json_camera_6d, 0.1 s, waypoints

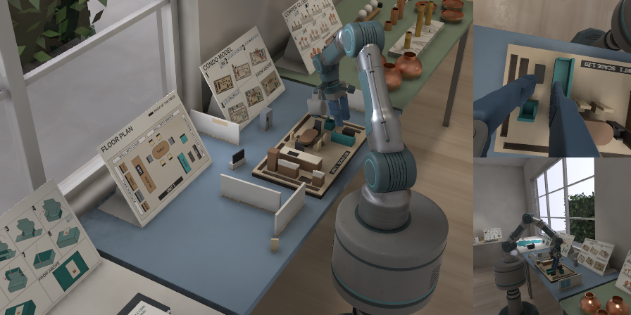R 387 -131 2537, 27 86 43, -62 50 -61, 29. Base. Camera 1463, -1 -81 -58
{"arm": {"position": [0.387, -0.131, 2.537], "rotation": [0.741, 0.101, -0.664, -0.616, 0.498, -0.611], "gripper": 0.029}, "base": [0.000, 0.000, 0.000]}

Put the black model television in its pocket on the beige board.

{"arm": {"position": [0.353, -0.134, 2.517], "rotation": [0.657, 0.181, -0.732, -0.712, 0.469, -0.523], "gripper": 0.029}, "base": [0.000, 0.000, 0.000]}
